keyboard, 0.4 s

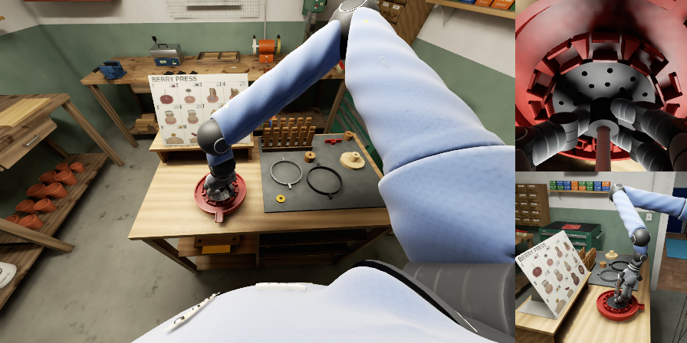R -162 612 427, -22 91 34, -84 -1 -54, 17, tips 0 -21 176, 15 19 177, -15 20 178. Base. Head -10 50. Camera 1540, 0 77 64, 100 0 0

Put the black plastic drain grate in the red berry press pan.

> z2 thumb 0 -12 4 index 0 9 2 middle 0 9 3
